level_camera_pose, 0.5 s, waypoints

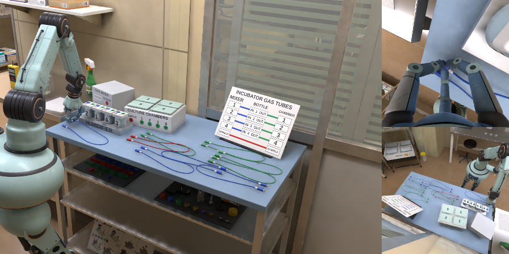R -592 867 1907, -21 97 15, 77 26 -58, 8, tips 0 -11 144, 10 4 144, -12 5 145. Base. Camera 897, 2 42 91, 100 -5 0
R352717727479597515577526442008t500500500i500500500m500500500 B500500500

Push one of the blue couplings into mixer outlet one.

R352713727479597515577526442000t500508495i485495491m516493490
